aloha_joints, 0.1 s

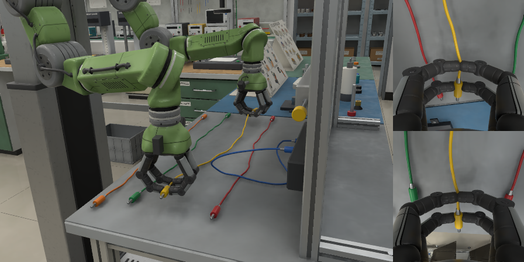R joints 13 -17 29 86 138 122 119, 402 -276 34, 0 -1 -100, 99 11 0, 0, tips 18 -6 128, 18 4 129, -18 11 129, -18 -12 128. L joints 13 -11 28 81 139 120 115, 431 276 30, 0 0 -100, -98 20 0, 0, tips 18 6 129, 18 -4 128, -18 -11 128, -18 11 128. Torso joints 808. Base. Camera 719 -853 395, -38 86 -33, 92 39 -5
[0.219, -0.200, 0.489, 1.410, 2.428, 2.089, 2.012, 0.00, 0.018, 0.006, 0.129, 0.018, -0.004, 0.128, -0.018, -0.011, 0.128, -0.018, 0.011, 0.128, 0.235, -0.293, 0.505, 1.506, 2.405, 2.122, 2.069, 0.00, 0.018, -0.006, 0.128, 0.018, 0.004, 0.129, -0.018, 0.011, 0.129, -0.018, -0.012, 0.128, 0.808, 0.000, 0.000, 0.000]

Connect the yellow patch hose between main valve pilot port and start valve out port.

[0.187, -0.207, 0.550, 1.408, 2.379, 2.173, 1.832, 0.00, 0.018, -0.010, 0.116, 0.018, 0.021, 0.107, -0.018, 0.014, 0.109, -0.018, -0.014, 0.109, 0.147, -0.276, 0.543, 1.478, 2.365, 2.188, 1.940, 0.00, 0.018, 0.010, 0.116, 0.018, -0.022, 0.108, -0.018, -0.015, 0.109, -0.018, 0.014, 0.109, 0.809, 0.000, 0.000, 0.000]
